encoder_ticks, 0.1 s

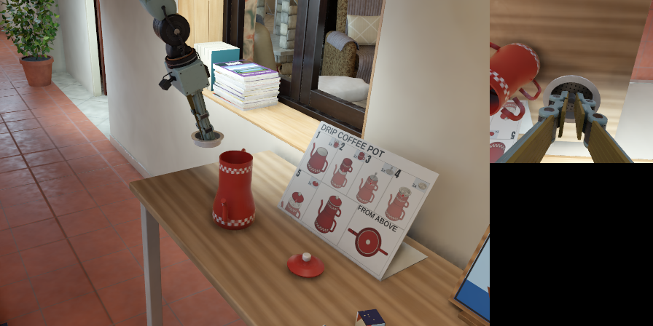R joints 7 32 120 3 10 -3, 778 -90 216, 31 -3 -95, 12 99 1, 12. Torso joints 157. Camera 105 -1300 774, 51 75 -43, 84 -54 4
2129,2416,3408,2081,2160,2013,12,157

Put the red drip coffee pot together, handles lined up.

2169,2391,3388,2073,2204,2021,0,157
